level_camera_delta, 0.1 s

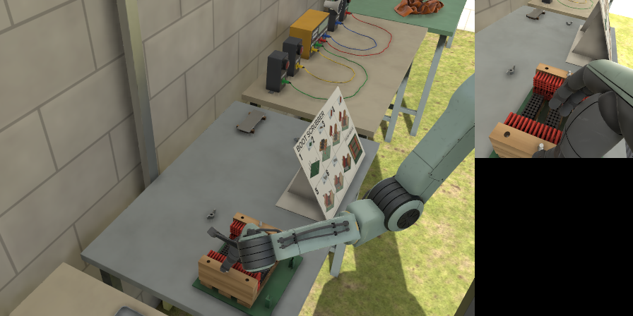R 2 966 783, -40 90 17, 48 4 88, 67, tips 19 13 149, 28 99 150, 5 99 150, -16 99 145. Base. Camera 1942, 1 63 78, 100 -1 0

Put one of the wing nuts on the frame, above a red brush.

R500497500500500500499t500501500i500500500m500500500r500500500 B500500500
